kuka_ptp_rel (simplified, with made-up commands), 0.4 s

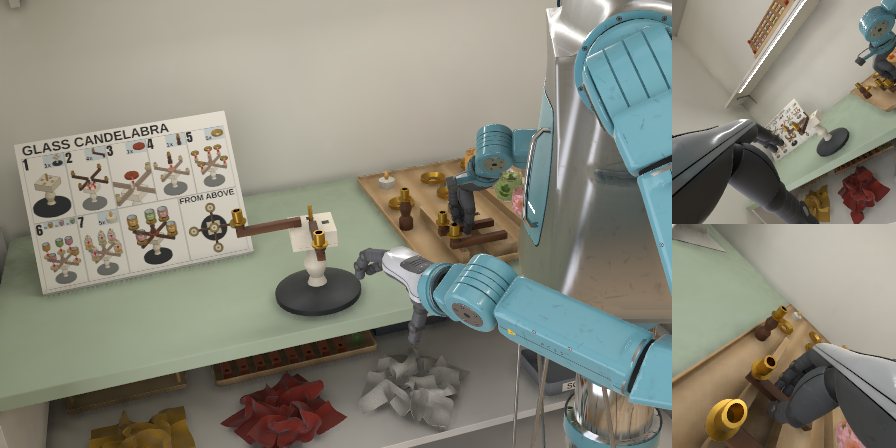R joints -28 14 6 124 -19 -78 69, 252 -394 43, 0 0 -100, 45 -89 0, 16, tips 15 31 124, 21 60 125, 4 63 126. L joints -24 29 -13 133 45 -32 -27, 325 113 173, 39 -37 -84, -62 57 -54, 96, tips 15 12 123, 21 -106 124, 4 -106 125. Torso joints 418. Base. Camera 171 1050 763, 21 -87 -44, -98 -19 -8

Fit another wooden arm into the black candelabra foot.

R: PTP_REL {A1 0.02, A2 -0.02, A3 -0.02, A4 -0.09, A5 -0.03, A6 0.07, A7 0.03}
R: GRIP(0.0)
R: SET_thumb({thumb_x 0.6, thumb_y 2.8, thumb_z -0.2})
R: SET_index({index_x 0.1, index_y -2.0, index_z 0.4})
R: SET_middle({middle_x 0.0, middle_y -5.8, middle_z 0.1})
